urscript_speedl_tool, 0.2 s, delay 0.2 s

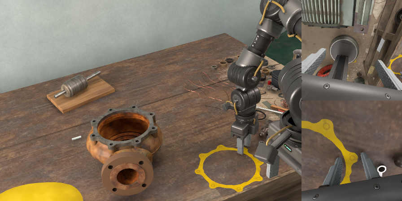R 245 962 1162, 0 100 0, 62 0 79, 41. L 201 545 528, 0 100 0, -39 0 92, 110. Camera 976, -5 54 84, 100 9 0

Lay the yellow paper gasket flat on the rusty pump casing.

speedl(in_tool([-0.002, -0.002, 0.004, 0.00, 0.01, 0.00]), a=5) # right
rq_move(174) # right
speedl(in_tool([0.000, 0.000, 0.000, 0.00, 0.00, 0.00]), a=5) # left
rq_move(0) # left
